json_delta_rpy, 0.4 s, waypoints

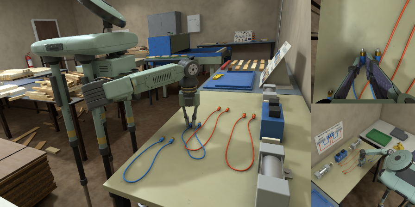R 586 -73 869, 0 4 -100, 96 27 1, 13. Base. Camera 838 -840 1255, -45 83 -33, 89 45 -9

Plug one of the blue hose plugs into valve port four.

{"arm": {"position": {"x": 11.2, "y": 0.0, "z": 15.0}, "rotation": {"roll": -0.3, "pitch": 0.4, "yaw": -4.0}, "grip": 0.00}, "base": {"forward": -0.4, "left": -0.1, "turn_left": 0.0}}
